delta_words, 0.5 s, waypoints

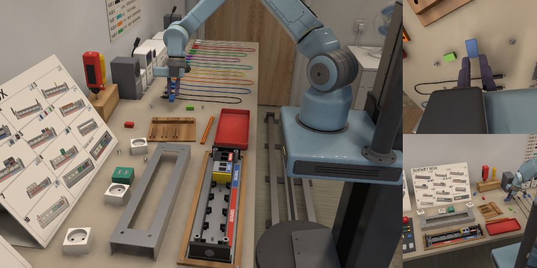R -88 494 1154, -4 95 -32, -99 1 16, 16. Base. Camera 1405, 0 50 87, 100 -1 0

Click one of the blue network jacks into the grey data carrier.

R right 23 up 20 near 78 tipaway 16 cw 35 tipright 7 close 16 B500500500
